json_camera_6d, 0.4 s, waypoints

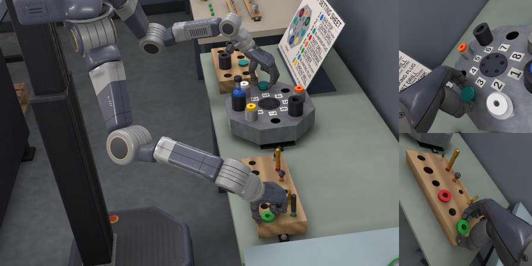R 179 215 1366, 9 81 58, 81 -40 43, 41, tips 15 19 125, 23 75 125, 7 75 125, -10 41 66, -21 39 60. L 224 -176 1828, 9 81 58, -94 -13 32, 34, tips 15 -22 124, 24 -71 125, 5 -72 126, -10 -43 56, -22 -42 51. Base. Camera 1820, -9 -81 -58
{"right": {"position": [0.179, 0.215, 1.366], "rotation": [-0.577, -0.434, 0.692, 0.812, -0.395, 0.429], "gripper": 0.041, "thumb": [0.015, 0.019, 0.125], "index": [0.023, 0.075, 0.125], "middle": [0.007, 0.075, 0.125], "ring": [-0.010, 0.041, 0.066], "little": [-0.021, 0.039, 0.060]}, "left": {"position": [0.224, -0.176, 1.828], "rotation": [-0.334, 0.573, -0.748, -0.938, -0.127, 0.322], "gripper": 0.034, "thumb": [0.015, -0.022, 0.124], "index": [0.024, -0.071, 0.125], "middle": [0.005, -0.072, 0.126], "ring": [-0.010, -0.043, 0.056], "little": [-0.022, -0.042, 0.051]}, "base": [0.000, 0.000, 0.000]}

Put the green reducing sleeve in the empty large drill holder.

{"right": {"position": [0.178, 0.215, 1.366], "rotation": [-0.577, -0.434, 0.692, 0.812, -0.396, 0.429], "gripper": 0.041, "thumb": [0.015, 0.019, 0.125], "index": [0.023, 0.075, 0.125], "middle": [0.007, 0.075, 0.125], "ring": [-0.010, 0.041, 0.066], "little": [-0.021, 0.039, 0.060]}, "left": {"position": [0.222, -0.191, 1.819], "rotation": [-0.335, 0.573, -0.748, -0.938, -0.127, 0.323], "gripper": 0.046, "thumb": [0.015, -0.015, 0.124], "index": [0.023, -0.078, 0.125], "middle": [0.005, -0.077, 0.125], "ring": [-0.010, -0.041, 0.060], "little": [-0.022, -0.040, 0.054]}, "base": [0.000, 0.000, 0.000]}
